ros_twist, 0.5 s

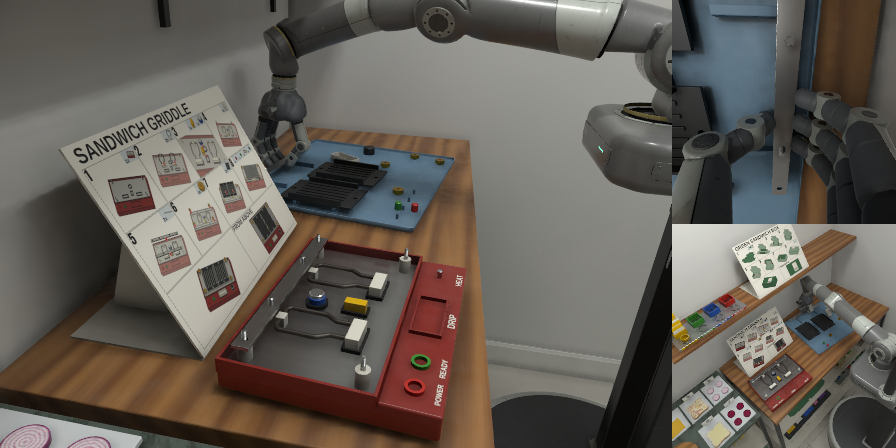R 810 -207 897, 5 -1 -100, 98 -17 5, 16, tips 0 -21 176, 30 19 178, 0 19 178, -30 18 178. Base. Camera 403 980 1301, 20 -89 -42, -97 -23 3

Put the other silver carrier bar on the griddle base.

twist: {linear: {x: -0.105, y: 0.009, z: 0.121}, angular: {x: -0.02, y: 0.02, z: 0.47}}
gripper: {position: 0.001}
thumb: {thumb_x: 0.000, thumb_y: 0.000, thumb_z: 0.000}
index: {index_x: 0.000, index_y: 0.000, index_z: 0.000}
middle: {middle_x: 0.000, middle_y: 0.000, middle_z: 0.000}
ring: {ring_x: 0.000, ring_y: 0.000, ring_z: 0.000}
cmd_vel: {linear: {x: 0.000, y: 0.000}, angular: {z: 0.000}}
